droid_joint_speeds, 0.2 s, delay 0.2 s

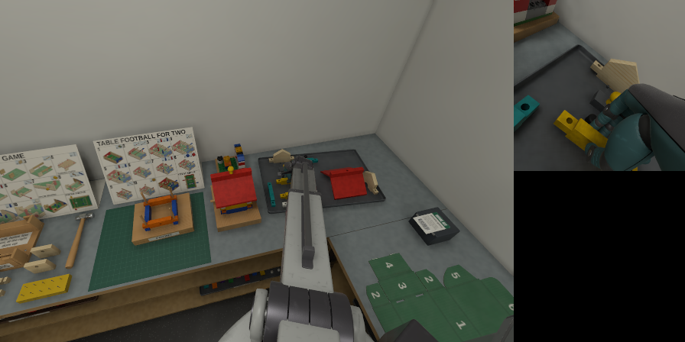R joints 45 71 143 17 -37 -27, 570 -459 32, 0 0 -100, 88 -48 0, 13, tips 15 34 121, 23 62 123, 6 62 123, -8 31 75, -18 32 67. Torso joints 713. Base. Head -36 46. Camera 19 123 912, 56 -40 -72, -58 -81 0

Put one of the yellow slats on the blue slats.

[0.00, 0.04, -0.007, -0.01, -0.04, 0.02, 1.00, 0.000, 0.000, 0.000, 0.000, 0.000, 0.000, 0.000, 0.000, 0.000, 0.001, -0.003, -0.009, 0.000, -0.006, -0.013, 0.000, 0.000, 0.000, 0.00, 0.00, 0.00]
